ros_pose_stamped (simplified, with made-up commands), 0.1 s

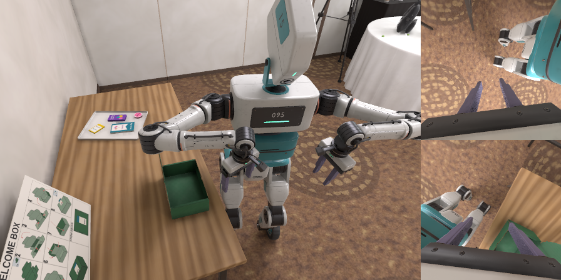R 286 -166 201, -17 -1 -98, 50 -86 -8, 105. L 284 175 201, -17 0 -98, -92 -34 16, 50. Base. Camera 913 -311 953, -76 5 -65, 7 100 0
right_pose: {position: {x: 0.2864, y: -0.1657, z: 0.2006}, orientation: {x: -0.961, y: -0.261, z: 0.085, w: 0.020}}
right_gripper: {position: 0.1054}
left_pose: {position: {x: 0.2845, y: 0.1752, z: 0.2012}, orientation: {x: 0.817, y: -0.570, z: -0.071, w: 0.050}}
left_gripper: {position: 0.0501}
base: {forward: 0.0000, left: 0.0000, turn_left: 0.000}

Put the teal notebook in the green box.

right_pose: {position: {x: 0.2865, y: -0.1660, z: 0.2005}, orientation: {x: -0.961, y: -0.261, z: 0.084, w: 0.020}}
left_pose: {position: {x: 0.2848, y: 0.1747, z: 0.2011}, orientation: {x: 0.816, y: -0.571, z: -0.072, w: 0.049}}
base: {forward: -0.0058, left: 0.0000, turn_left: 0.001}
